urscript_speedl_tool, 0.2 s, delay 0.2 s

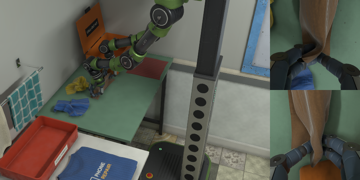R -172 1375 1962, -23 97 8, -91 -24 34, 0, tips 0 -7 142, 12 9 145, -12 8 145. L -246 1374 1759, -23 97 8, 91 24 -33, 0, tips 0 4 142, 12 -8 145, -12 -2 143. Base. Camera 1401, 1 60 80, 100 -1 0

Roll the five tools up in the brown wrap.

speedl(in_tool([0.000, -0.004, -0.005, 0.04, -0.01, 0.00]), a=5) # right
rq_move(206) # right
set_thumb([0.000, -0.032, 0.006]) # right
set_index([0.000, 0.027, 0.001]) # right
set_middle([0.000, 0.026, 0.003]) # right
speedl(in_tool([0.000, 0.000, 0.000, -0.04, 0.02, -0.02]), a=5) # left
rq_move(210) # left
set_thumb([0.000, 0.031, 0.008]) # left
set_index([0.000, -0.026, 0.002]) # left
set_middle([0.000, -0.022, 0.005]) # left
set_base([0.000, 0.000, 0.00])
